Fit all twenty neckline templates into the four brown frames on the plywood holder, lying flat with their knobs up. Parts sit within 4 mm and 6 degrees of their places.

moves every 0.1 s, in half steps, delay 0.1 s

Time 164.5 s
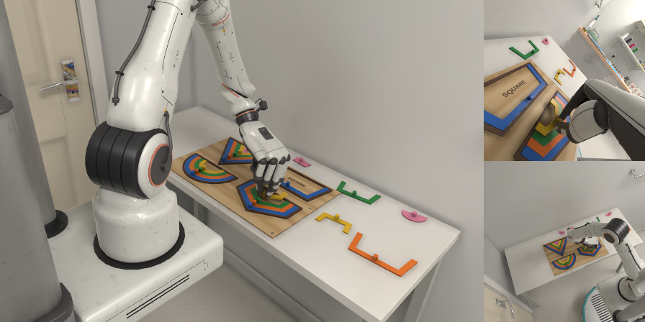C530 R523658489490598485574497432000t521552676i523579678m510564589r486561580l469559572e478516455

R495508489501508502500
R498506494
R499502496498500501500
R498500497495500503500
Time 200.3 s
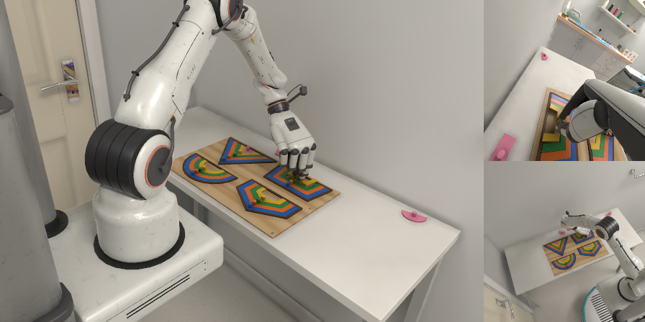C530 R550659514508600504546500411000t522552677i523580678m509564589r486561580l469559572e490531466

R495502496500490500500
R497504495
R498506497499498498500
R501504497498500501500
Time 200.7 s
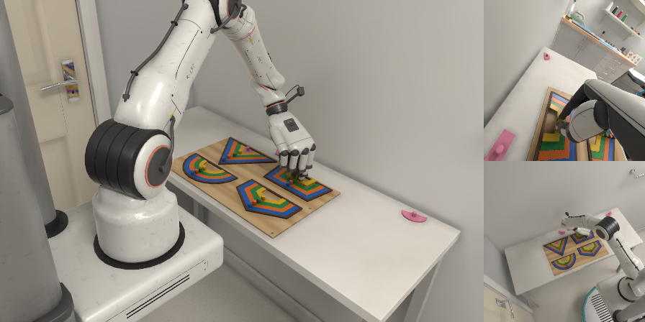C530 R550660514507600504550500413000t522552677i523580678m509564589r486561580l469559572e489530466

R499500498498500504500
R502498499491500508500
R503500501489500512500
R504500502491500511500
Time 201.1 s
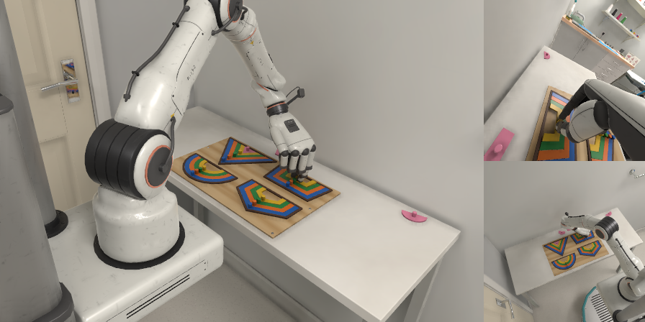C530 R549661513505600500550498414000t522552677i523580678m509564589r486561580l469559572e490532467

R503500498494500506500
R502500499
hold
hold
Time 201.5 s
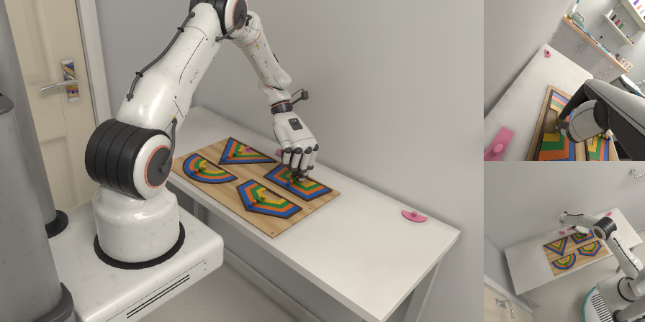C530 R550661514499600495550497414000t522552677i523580678m509564589r486561580l469559572e492536469

hold
Rt501505499i501495498
R501496497t499500500i500499500
Rt500499500i500501500
Rt500499500i500502500
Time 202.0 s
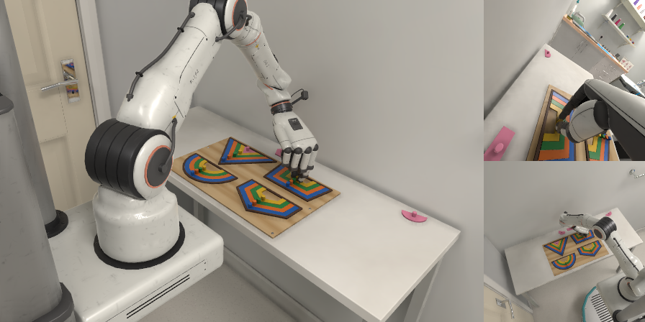C530 R550661514499600496550497414000t522552677i523580679m509564589r486561580l469559572e492535469

Rt501498500i500502500
Rt500497500i499503500
Rt500496500i499504500m500498506r500500504l501498504
Rm500499505r500499506l500498504
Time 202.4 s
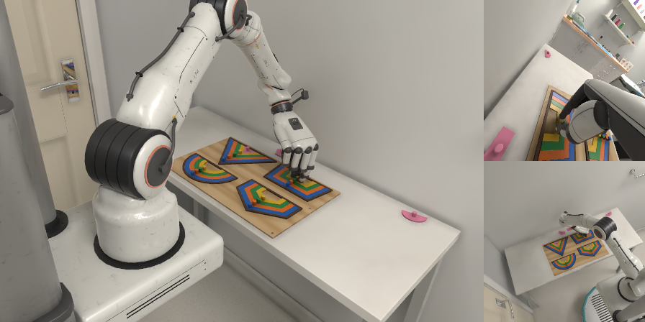C530 R550661514499600496550497414003t522549677i523583679m509564589r486561580l469559572e492535469

Rm500498510r500495507l501497508
Rm500500506r500498507l500499505
R499490498m499501506r500499507l500500504
R499474498500498500500m500500503l501500502
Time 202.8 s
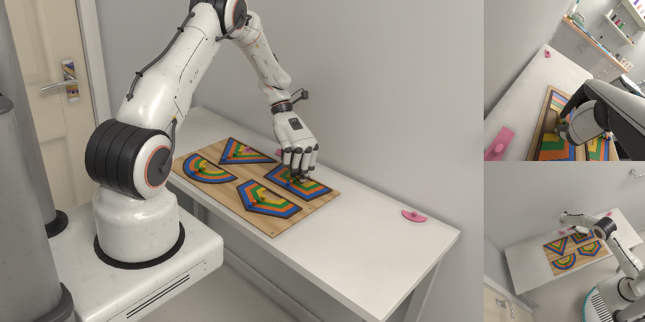C530 R550661514499600496550497414006t522546677i523586679m509562599r486557588l469556580e492535469

R503466508500490500500m500500503r500500503l501499503
R506468527502480496500m500500503l501500502
R510478544506472494500m500500503r500500501l500500502
R511486550506468494500
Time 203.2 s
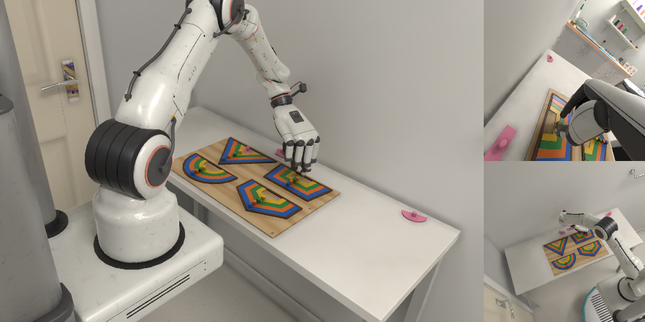C530 R551655517501600496557497418007t522546677i523586679m509562603r486557593l470556583e490532467

R513494552508466494500
R512496554508466494500
R513498552508468494500l501500500
R513500552509468496500
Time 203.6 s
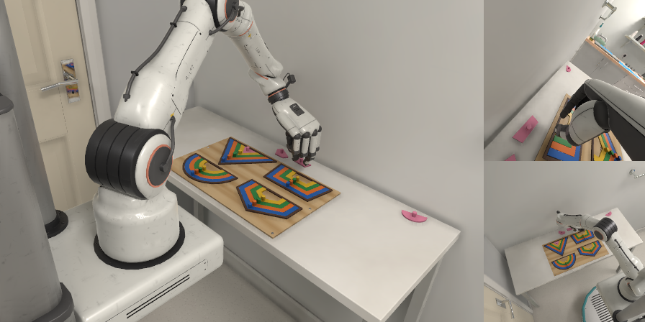C530 R554654529504600501575498434006t522546677i523586679m509562605r486557594l469556584e487532468

R513504549509468496500
R513510549509468496500
R509514539509472496500
R508516526508480497500
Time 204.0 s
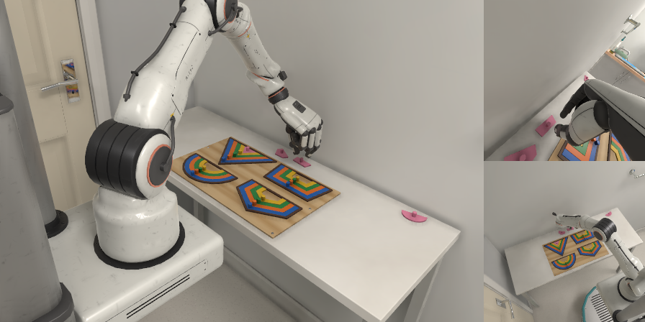C530 R556655541506600508589499454006t522546677i523586679m509562605r486557594l470556584e487532468

R505514511506488498500
R501508502
hold
hold
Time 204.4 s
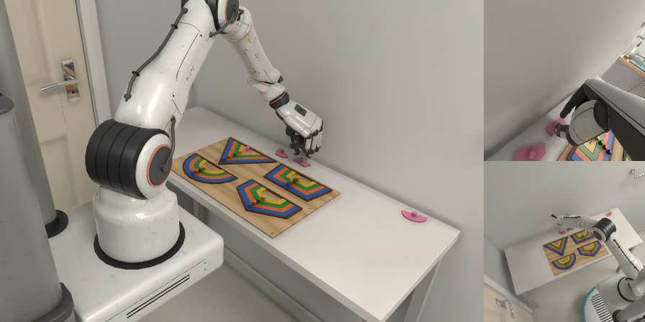C530 R558658545506599512593499464006t522546677i523586679m509562605r486557594l470556584e488533469

hold
R501500497
hold
hold
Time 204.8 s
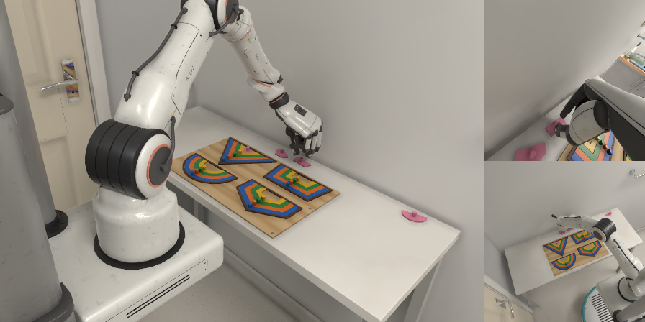C530 R557658545506599512593499464006t522546677i523586679m509562605r486557594l470556584e488533469

R501508497
R501520497
R501522497
R501514497
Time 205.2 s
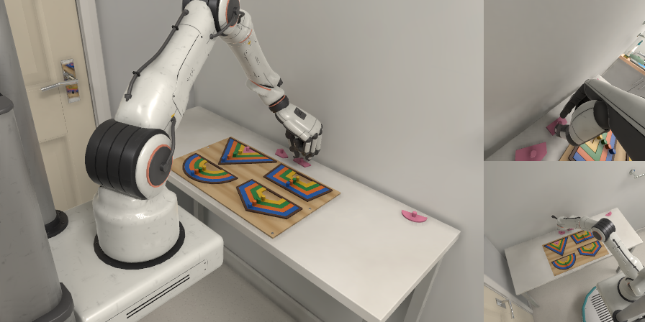C530 R558662545506599512593499464006t522546677i523586679m509562605r486557594l470556584e488534469

R501508497
hold
Rt499500500
hold
Rt499504500i500496500
Rt500506500i500493500
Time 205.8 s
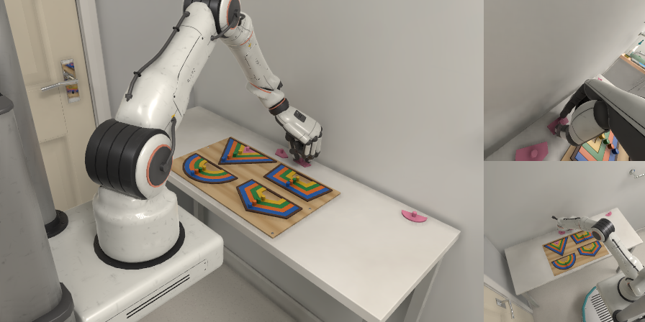C530 R558663545506599513593499464006t521547677i523586679m509562605r486557594l470556584e488535470

R498500497t500506500i500493500
Rt500506500i501493500
Rt500502499i501496499
Rt500505498i501492497m500500499r500500498l500500499
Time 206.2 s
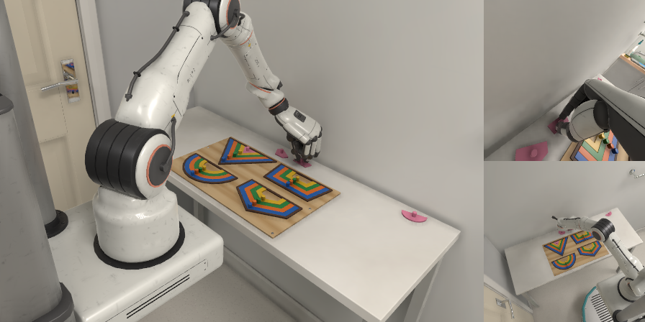C530 R557663545506599513593499464000t521552678i523580680m509562605r486557594l470556584e488535470

Rt501509497i502489496m500499495r500500496l500500496
Rt501511497i502489496r500500496l501501496
R501496497t501512496i502488496m500500495r500500496l501501496
R501482497t501511497m500500496r500500496l501501497
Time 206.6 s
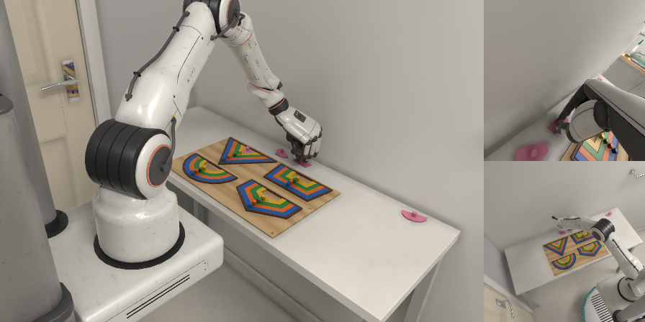C530 R557663545506599513593499464000t521552677i523579679m509561600r486557590l470556580e488535470

R500462493m500500496r500501496l501501497
R495450467503496498500m500500496r500501496l500501497
R491452436506494494500t502511497m500500496r500501496l500501497
R487468408508494490500m500500496r499501496l500501497
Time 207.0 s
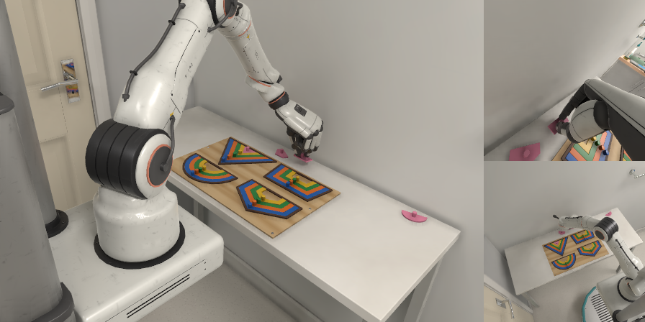C530 R557655541507599514594498466000t521552677i523579679m509562595r486558585l470558576e487530466

R485488395508494490500m500500496r499501496l500501497
R486510403506496491500
R489522426506496494500m500502498r500502498
R493530457
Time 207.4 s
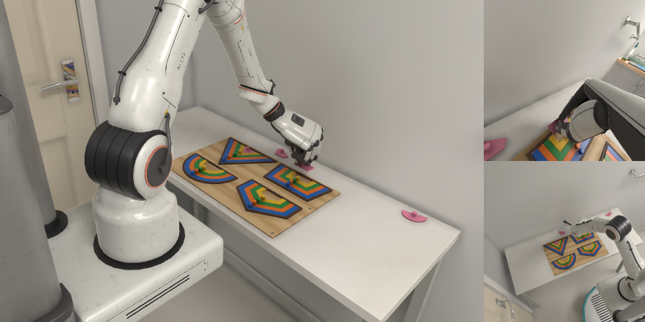C530 R554654521513597521595494470000t521552677i523579679m509562591r486559580l469559573e483516454

R498528482
R501518497499500498500
hold
hold
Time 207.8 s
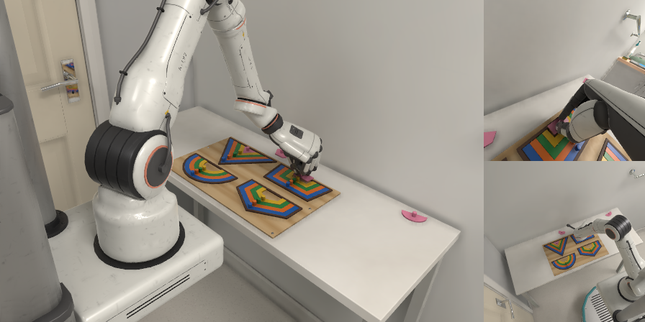C530 R554659517514597521595493471000t521552677i523579679m509564590r486560580l469559573e484517454

hold
hold
R498502497498500501500
R495504496497500502500
R495504496
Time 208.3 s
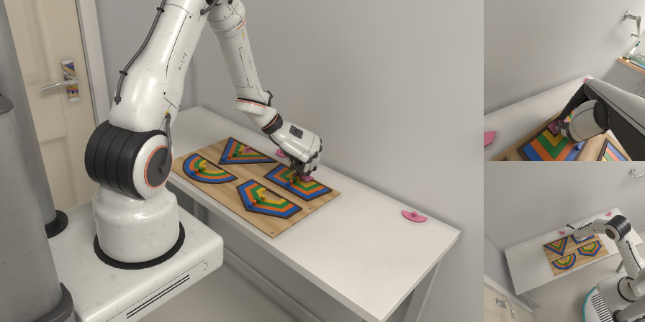C530 R554659517514597521595493471000t521552677i523579679m509564590r486560580l469559573e485517454

R498502497
R499502496
R501500497499500503500
R503500501492500510500
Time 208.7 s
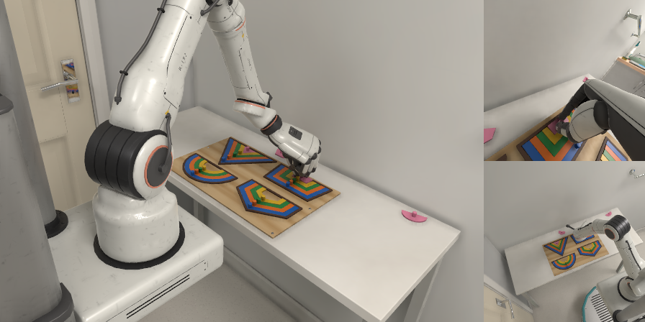C530 R553661517513597520595493471000t521552677i523579679m509564590r486560580l469559573e485518455

R507500503484500515500
R505500504489500512500
R501500502
hold
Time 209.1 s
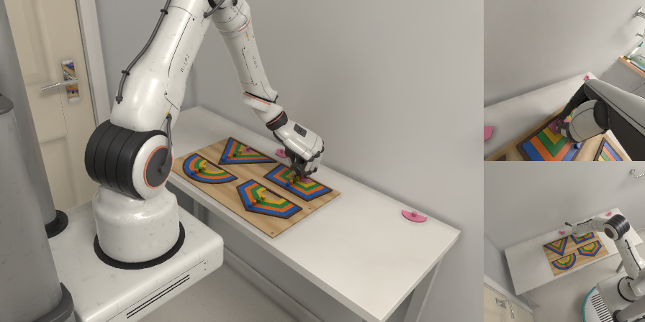C530 R554661517505599512596499471000t521552677i523579679m509564590r486560580l469559573e486519455

hold
hold
Rt501506498i501495498
Rt499500500i500499500
Rt500499500i500501500
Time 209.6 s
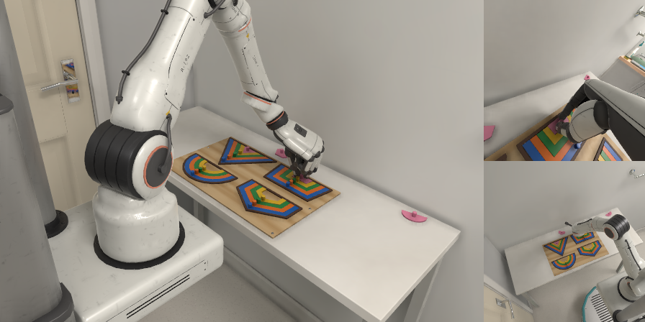C530 R554661517505599512596499471000t521552677i523579679m509564590r486560580l469559573e486519455

Rt500498500i500501500
Rt501498500i500502500
Rt500498500i499503500
Rt500496500i499506500m500498504r500500504l500499502
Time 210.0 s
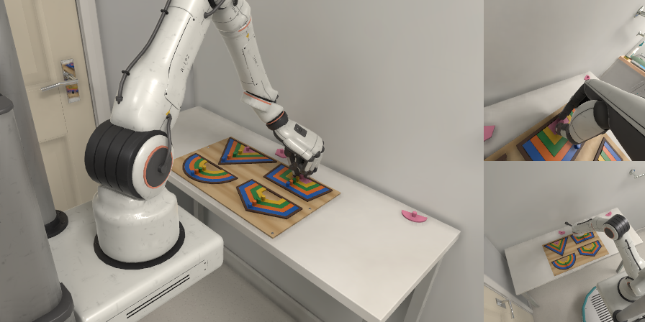C530 R554661517505599512596499471002t521549677i523581679m509564590r486560580l469559573e486519455

Rt500498500m500499505r500498505l501497508
Rm499499510r500496506l500499506
Rm499499508r500498507l500499503
Ri500500499m500501505r500499506l500500502
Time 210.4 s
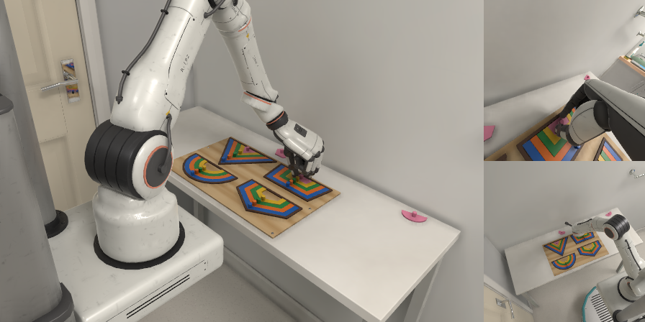C530 R554661517505599512596499471007t521546677i522587679m509562598r486557586l469557579e486519455

Rm500500503r500501505l501500502
R499488498m500500503r500500503l501500502
R500470500r500500503l500500502
R494462521498500501500m500500503l500500502
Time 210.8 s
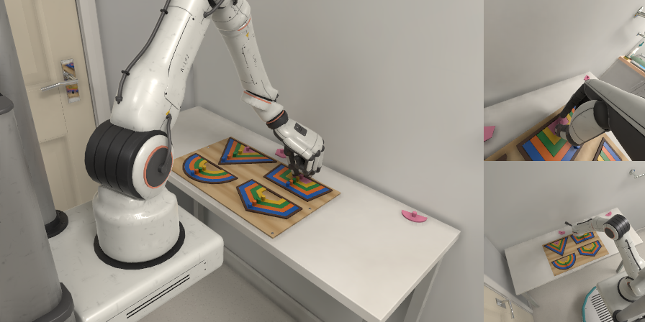C530 R554660517505599512596499471006t521546677i522587678m509562603r486557593l470557581e486519455

R483468554494502502500l500500502
R475478586492504503500l501499501
R472492600491504504500l501499501
R472498603491504504500
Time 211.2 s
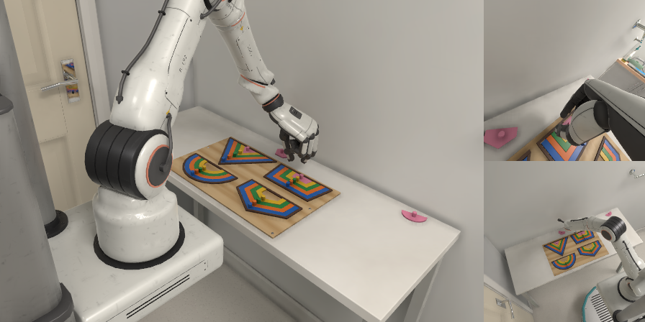C530 R550654531504600508595499469006t521547677i522587678m509562606r486557594l470556584e484520458

R471500601492504503500
R472504595495504503500l500500501
R477510578495504503500
R485514558
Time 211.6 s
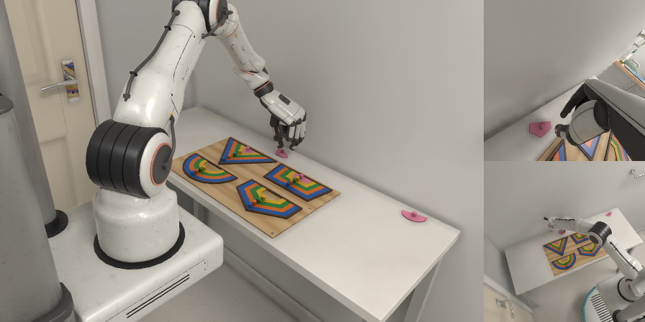C530 R544655552501600501594499465006t521547677i522587678m509562606r486557594l470556584e482535473

R491516537501500502500
R497514514501500502500
R499506503
R502500499
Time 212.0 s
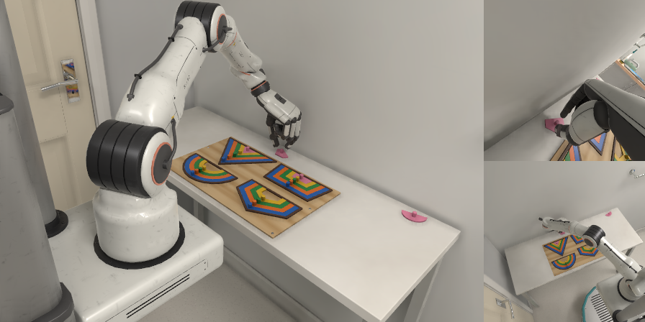C530 R542659560500600499593499464006t521547677i522587678m509562606r486557594l470556585e482546479

hold
R501498497
hold
hold
R501508497
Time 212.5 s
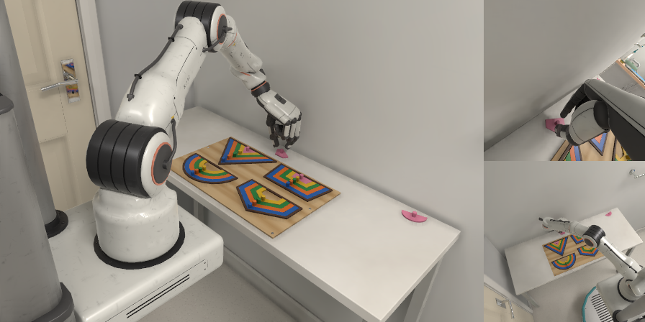C530 R542659560500600500593500465006t521547677i522587678m509562606r486557594l470556585e482546479

R501516497
R501518497
R501514497
R501508497
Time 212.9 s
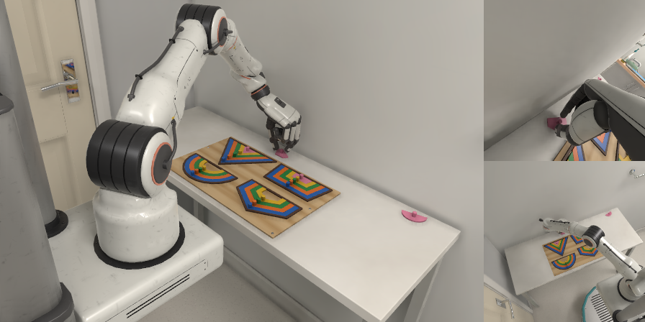C530 R542662560500600499594500465006t521547677i522587678m509562606r486557594l470556585e482547480

hold
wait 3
Rt500506499i500496500
hold
R501498497t500505500i500496500
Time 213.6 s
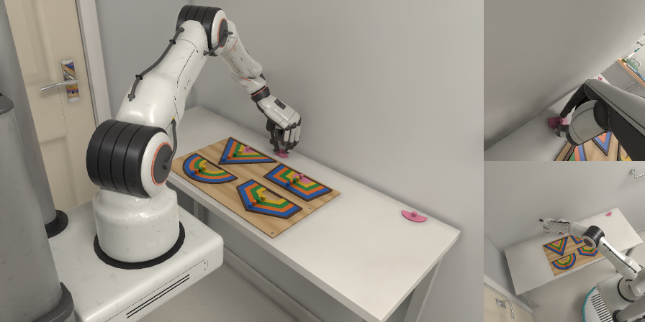C530 R542663560500600500594500465005t521548677i522586678m509562606r486557594l470556585e482548480

Rt500503500i500496500
Rt500503500i500496500
Rt500502499i500498499m500500499r500500499
Rt501505498i501495498m500500497r500501497l500500498
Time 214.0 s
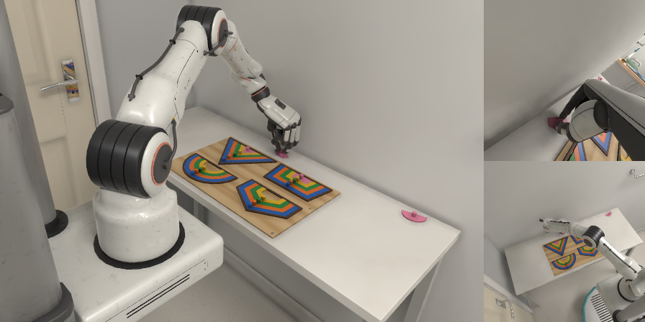C530 R542663560500600500594500465000t521552677i522582679m509562606r486557594l470556585e482548480

Rt501509497i502492497m500499495r500500496l501500496
R499490498m500500495r500500496l501501496
R499474498i501491497m500500495r500500496l501501496
R497458485500496500500m500500496r500500496l501501496
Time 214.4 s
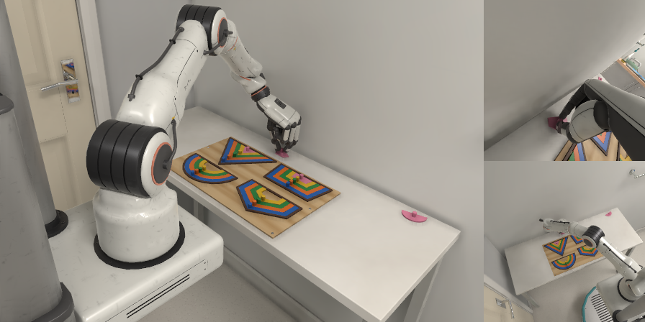C530 R542662560500600500594500465000t522553676i523581678m509562600r486557589l470556581e482548480

R493450461501492497500m500500496r500501496
R489456436502486496500t501509497m500500496r500501496l500501497
R484472417502482496500m500500496r499501496l500501497
R479488403499480496500m500500496r499501496l500501497
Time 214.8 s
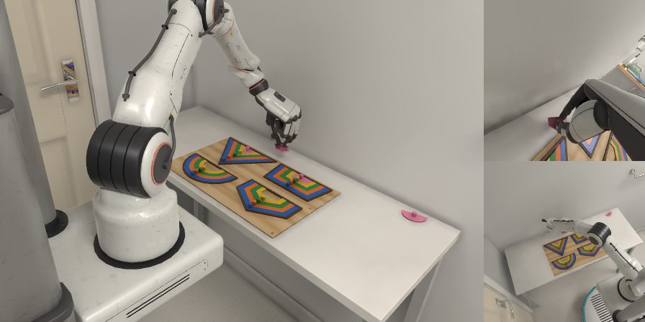C530 R540653550502600501596498472000t522553676i523581678m509562595r486558584l470558576e480535473

R479496399499480496500m500500496r499501497l500501497
R479498396499480496500
R479498396502480496500m500501497r500502498l500501498
R479500396502480496500
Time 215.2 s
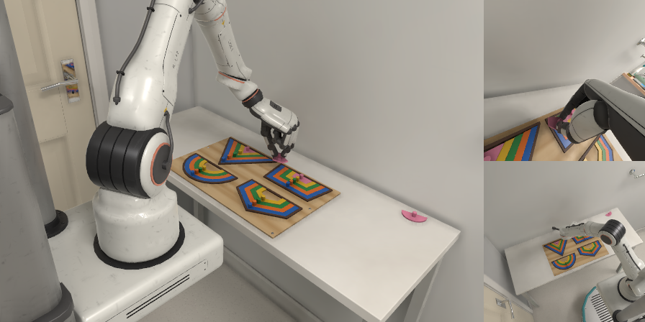C530 R536652529506600503599495488000t522553676i523581678m509563591r486559581l469559573e476518458

R478500395499482496500
R480502398499482496500
R480504398501480497500
R480510405501482497500
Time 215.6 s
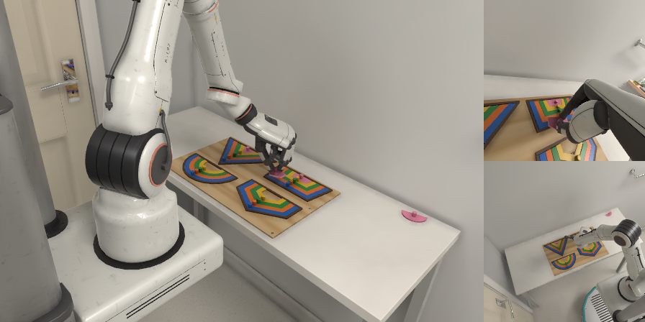C530 R532652507508599506600492503000t522553676i523581678m509564589r486560579l469560572e473507444

R485516423501486497500
R490524449502490499500
R496526476500496500500
R500524493
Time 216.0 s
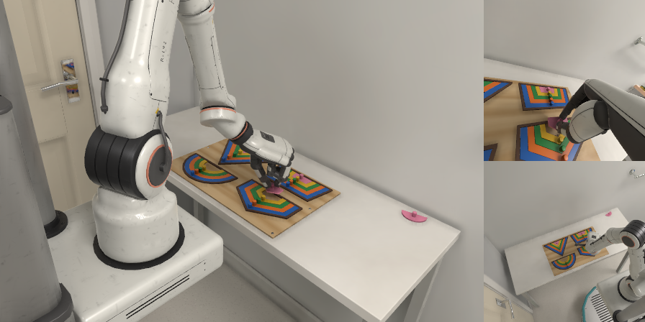C530 R529656493509599508599490513000t522553676i523581678m509564589r486560579l469560572e472503435

R500512500
hold
hold
R498502497500494500500
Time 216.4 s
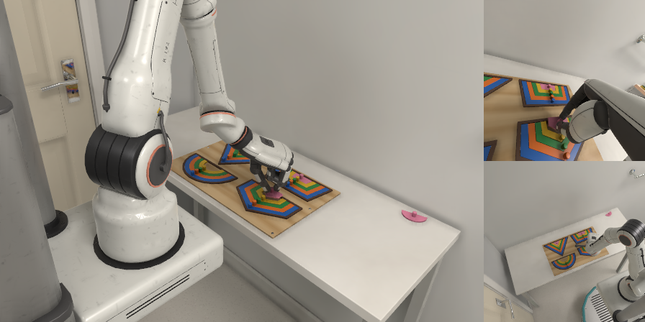C530 R529659493509599507599490513000t522553676i523581678m509564589r486560579l469560572e474505438

R497504495498488501500
R497506495
R499504498
R499502498
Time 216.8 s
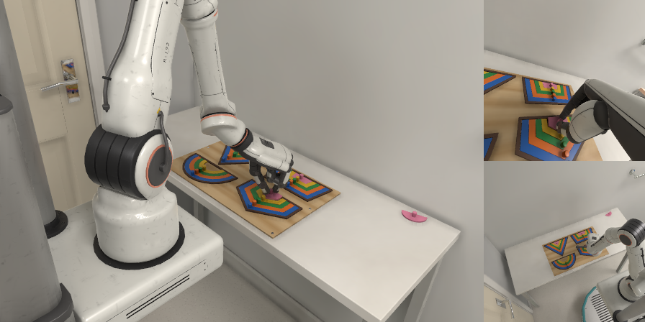C530 R528660492508599507598491518000t522553676i523581678m509564589r486560579l469560572e474505438

R501500497
R504502499493500507500
R507504503487498513500
R505502504491498511500
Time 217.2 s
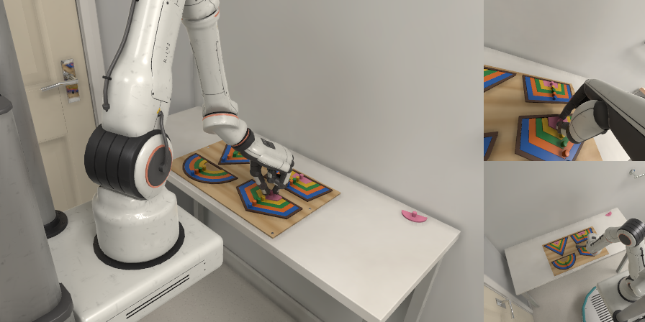C530 R528661492505600504598495519000t522553676i523581678m509564589r486560579l469560572e475505438

R501500502
hold
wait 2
Rt500504499i500496499
Rt500501500i500499500
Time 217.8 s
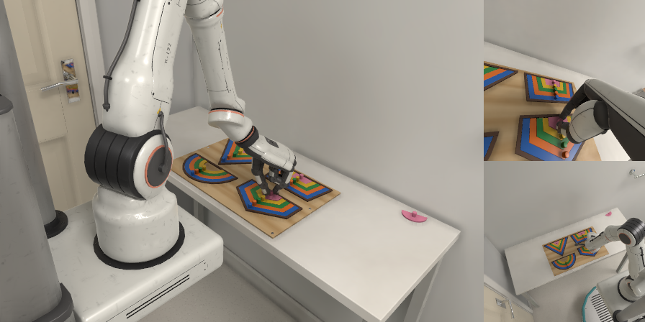C530 R528661493501600501598499519000t522553676i523581678m509564589r486560579l469560572e476505438

Rt500499500i500501500
Rt500498500i500501500
Rt500498500i500502500
Rt500498500i499502500
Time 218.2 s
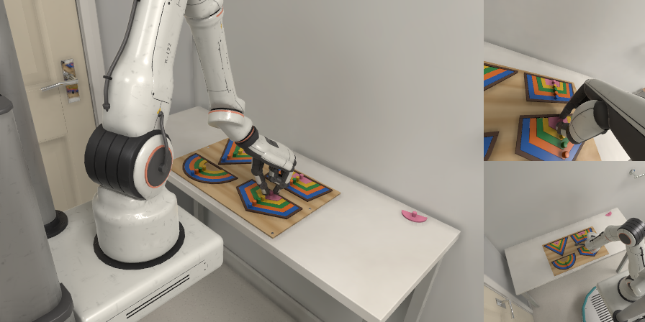C530 R528661493501600501598499519000t521551676i523582678m509564589r486560579l469560572e476505438

Rt500498500m500500501r500500501l500500501
Rt500498500i499502500m500500503r500497504l500499502
Rt500498500i500502500m500498510r500498509l501497507
Rt500498500m499499507r500499506l502495507
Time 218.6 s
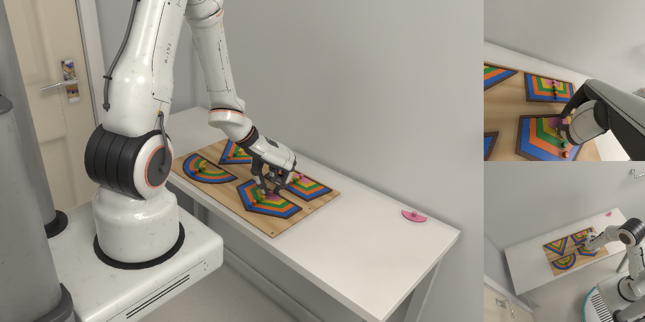C530 R528661493501600501598499519004t521549676i522585678m510563590r486559581l468559573e476505438

R501488497m500497507r500499504l501498507
R501472497m500498505r500500503l500501504
R520464494500502500500m500499505r500500503l500501504
R554470488501506502500r500500503
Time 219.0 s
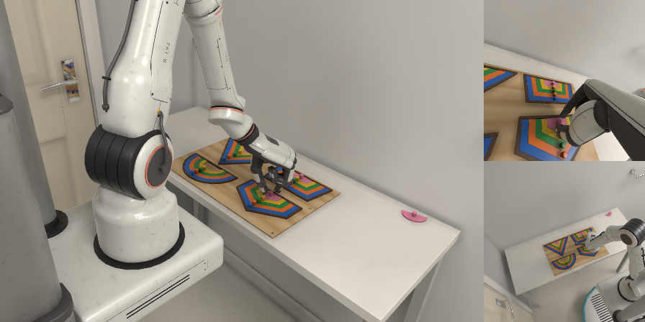C530 R529658493501600501598499519004t521547676i522586678m509560600r486557589l469556582e474504436

R582480482504510502500m499501502r500500503
R597488479504510499500m499501502r500500503l501499501
R601494479504510499500m500501502
R603498478504510499500m500501502
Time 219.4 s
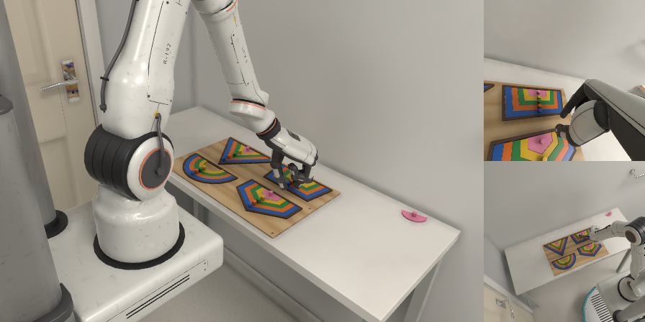C530 R544654490500600503599499514005t521547676i522586678m509561604r486557593l470556584e479503432

R603498478503512498500m500501501
R604498477503512498500
R603498478503510498500
R603498478503510498500
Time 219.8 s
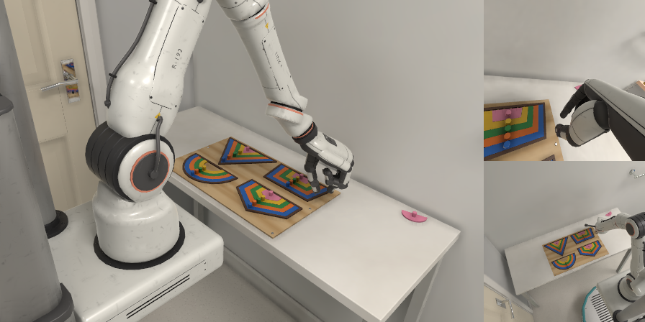C530 R567654486500600506600500506005t521547676i522586678m509562605r486557594l470555585e489507432

R604496479503512498500
R602496480505512497500
R604496479505512497500
R601496479503512498500
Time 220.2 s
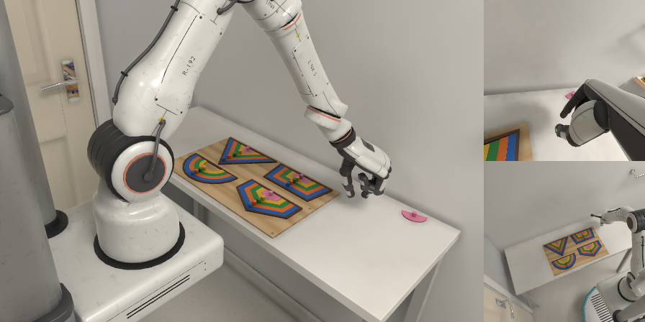C530 R590654482500600509600500498005t521547676i522586678m509562605r486557594l470555585e501512432

R601496479503510498500
R601498479505510497500
R593502481505510497500
R579508486502510496500
